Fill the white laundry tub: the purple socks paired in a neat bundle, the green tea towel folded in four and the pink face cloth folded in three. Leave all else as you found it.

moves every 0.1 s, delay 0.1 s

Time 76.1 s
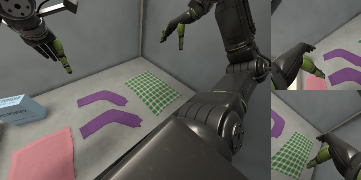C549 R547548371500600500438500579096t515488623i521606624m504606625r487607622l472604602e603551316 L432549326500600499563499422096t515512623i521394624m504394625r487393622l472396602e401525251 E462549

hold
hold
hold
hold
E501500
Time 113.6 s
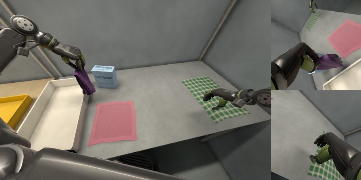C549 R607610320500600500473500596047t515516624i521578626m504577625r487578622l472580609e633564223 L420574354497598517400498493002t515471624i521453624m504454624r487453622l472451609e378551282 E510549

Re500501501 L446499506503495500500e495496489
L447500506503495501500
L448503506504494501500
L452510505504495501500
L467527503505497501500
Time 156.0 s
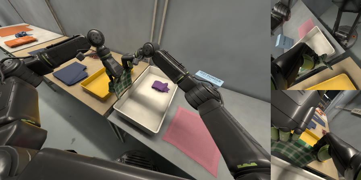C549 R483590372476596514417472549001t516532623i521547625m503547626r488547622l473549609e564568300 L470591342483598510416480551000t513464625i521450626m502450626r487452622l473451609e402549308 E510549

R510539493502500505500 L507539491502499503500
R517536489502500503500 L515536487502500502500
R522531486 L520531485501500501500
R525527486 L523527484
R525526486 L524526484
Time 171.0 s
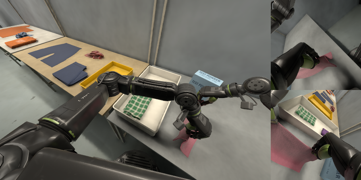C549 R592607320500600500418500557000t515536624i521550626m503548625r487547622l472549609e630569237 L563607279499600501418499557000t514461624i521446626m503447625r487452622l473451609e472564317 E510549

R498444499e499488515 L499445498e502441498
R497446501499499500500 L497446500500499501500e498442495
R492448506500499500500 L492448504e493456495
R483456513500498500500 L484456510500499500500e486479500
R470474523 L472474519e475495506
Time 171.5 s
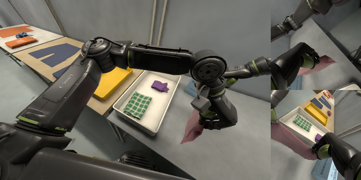C549 R590578321500600500417500556000t515536624i521550626m503548625r487547622l472549609e629562246 L562578280499600501417498555000t514461624i521446626m503447625r487452622l473451609e471534317 E510549

R459490530 L463490527499499500500e463504510
R456498533500499500500 L459497530
R456499533 L460498529500499500500
R457499532 L461499527
R458499531501499500500 L461499526501499501500e462508502
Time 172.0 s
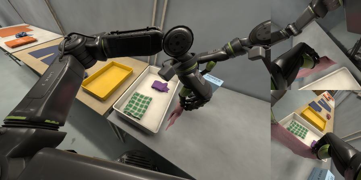C549 R570571337500600499416500554000t515536624i521550626m503548625r487547622l472549609e619561268 L544571294500600500416500554000t514461624i521446626m503447625r487451622l473451609e452535320 E510549

R457499532 L460499528e462505499
R457499533 L460499528500499501500e462506497
R456499533500499500500 L459499529
R457500532 L460500528500499500500
R459506531 L461505527
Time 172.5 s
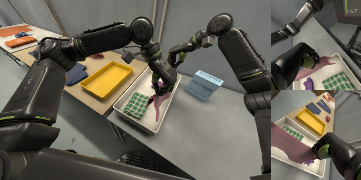C549 R547571355500600499415500552000t515536624i521550626m503548625r487547622l472549609e601558287 L522570310499600501415499552000t514461624i521446626m503447625r487451622l473451609e431539320 E510549

R463514528501499499500 L465514524500499501500
R477531518e479509509 L478530515e481518496
R493545507e497523498 L491545505e488521499
R506550499e508529491 L503550498e497523500
R513546493 L512547492
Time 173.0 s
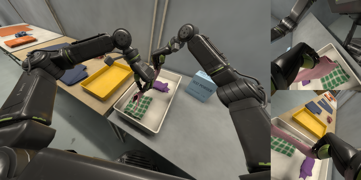C549 R532584367501600499414502551000t515536624i521550626m503548625r487547622l472549609e588561295 L508583321499600500414499551000t514461624i521446626m503447625r487451622l473451609e419548317 E510549

R521538488 L519538487500500500500
R525531485 L523531484
R527528484 L525529483
R528527483 L526528482e521513505
R528527483 L526528482e524510505
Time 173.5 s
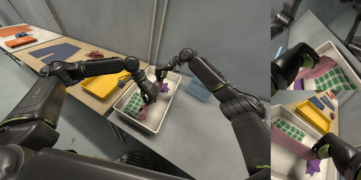C549 R540604361501600499414501551000t515536624i521550626m503548625r487547622l472549609e596573287 L517604316498600500414498551000t514461624i521446626m503447625r487451622l473451609e425558319 E510549

R528527483 L526528482
R527527484 L525528483
R522525487500500499500 L520527485499500498500
R505522496498500496500 L503524495497500494500
R487520507496500493500 L485520507495500490500
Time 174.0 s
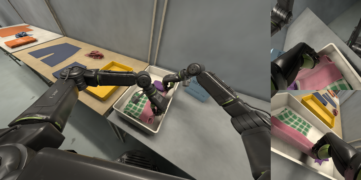C549 R553619354501600499414501551000t515536624i521550626m503548625r487547622l472549609e605581276 L530619308499600500414499551000t514461624i521446626m503447625r487451622l473451609e436565320 E510549

R475519515496500492500 L473520514493500488500
R472521516496500492500 L470523516493499489500
R475525514496500493500e467498522 L473527514494499491500
R480528511497500494500 L478529511496500492500
R486523509499500496500 L484525508497500494500
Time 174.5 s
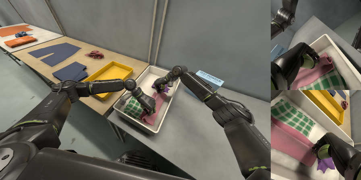C549 R543632360514599491415517550000t515536624i521550626m503548625r487547622l472549609e592582286 L519631314518598489416521550000t514461624i521446626m503447625r487451622l473451609e422579312 E510549

R490516506499500497500 L489518505497500496500e495511492
R495508502 L494509501
hold
L500501498
Rt506545473
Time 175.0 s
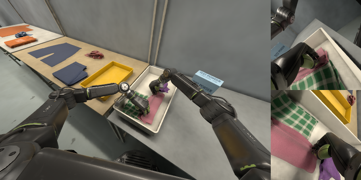C549 R538640363519598489416522550000t515536624i521550626m503548625r487547622l472549609e582582291 L514639318524596485418528549000t514461624i521446626m503447625r487451622l473451609e418585308 E510549

L501501498
R503502498 L502504497
R504503498 L503507496
R504502497 L503507496
R505501496 L504505495
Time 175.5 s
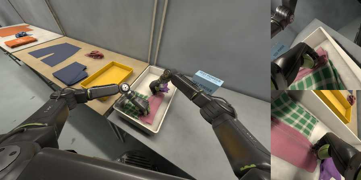C549 R538641363519598489416522550000t516536624i521550626m503548625r487547622l472549609e582583291 L514641317524596485417528549000t514461624i521446626m503447625r487451622l473451609e418586308 E510549

R507501495 L506503494
R509501495 L507501493
R511501494 L509501492
R512500493 L511501492
R512500492 L510500492
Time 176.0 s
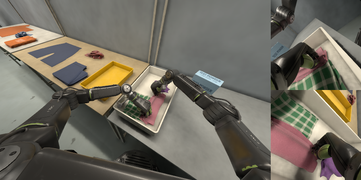C549 R541641361519598489416522550000t516536624i521550626m503548625r487547622l472549609e586583289 L517641316524596486417528549000t514461624i521446626m503447625r487451622l473451609e420586309 E510549

R511500493 L508500492
L505501494
hold
hold
R500499499 L500499499500500500500
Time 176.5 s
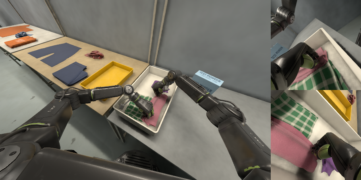C549 R544641360518598489416522550000t516536624i521550626m503548625r487547622l472549609e589584287 L520641314524596486417528549000t514461624i521446626m503447625r487451622l473451609e422587309 E510549

hold
hold
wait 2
Rt505541478i497477488m502492495r500504501l499503501 Lt506462479i498522490m501509495r500499500l498497501
Rt501514495i500501499m501512501r499518503l495515503 Lt502488495i499499499m500490501r498481503l495482503
Rt499477502i500535503m499532503r499541502l496535501 Lt501526502i500472502m500467502r499462502l498467502
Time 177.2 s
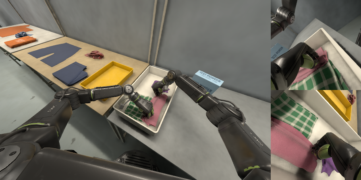C549 R544641360519598489416522550000t516536624i521550626m503549625r487549622l472550610e588584287 L520641314524596486417528549000t514461624i521445626m503446625r487450622l472450610e421587309 E510549

Rt499460500i500544500m500541501r499540500l501541497 Lt501542501i500458500m501464501r500462500l500460497
Rt499453499i499541498m501533500r501532497l504532495 Lt501550499i500461498m501471499
Rt500468496i499530494m502523497r502515497l504516495 Lt501544495i500480497m501483498r502488498l502487496
Rt500491498i499520494m502517496r501507498l502507497 Lt502536492i500495498r501491498l502492497
Rt500502500i499513496m501514497r501503499 Lt502528492l501493497
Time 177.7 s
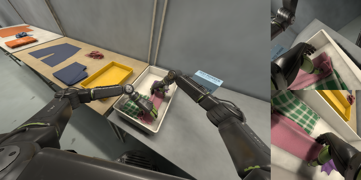C549 R544640360518598489416521550088t515493623i521598625m504593625r487595622l472594607e588584288 L520639314524596486418528549081t514500625i521403625m504406626r487408623l471409609e421586310 E510549

Ri499507498m501510498
Ri500501500 Lt502511496
R499500498i500498501m500503500 L498505499t502504498
R501498498i500495502m500501501 L499503499t502500500
R500496498i500494502m500500502 L498501499t502497501
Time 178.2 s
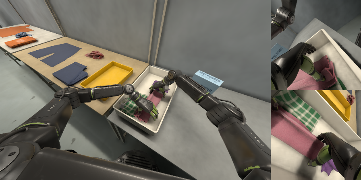C549 R544640360518598489416521550093t515497624i520606622m505603623r488597622l472598606e588584288 L520639314523596486417527549096t514518619i521403625m504403626r487402622l472404606e422586310 E510549

R497494500i500493502m500498502 L495498500t503494502
R493491502500500500500i501494502m500497502 L492495502t503492502
R490488504m500495501 L491492504
R491485504 L492487504500500500500
R494480502501500501500m499497500 L494480502501500501500t499497501
